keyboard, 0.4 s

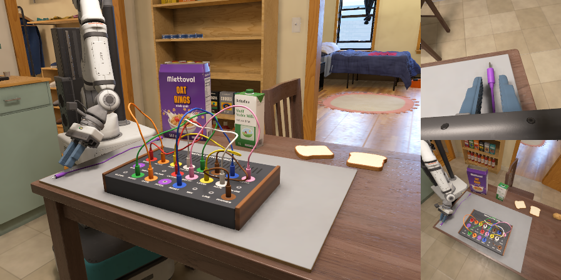R -435 345 912, -44 68 -59, -80 -1 60, 22. Base. Camera 392, -1 30 95, 100 3 0

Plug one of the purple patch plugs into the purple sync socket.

> a9 f16 s12 q1
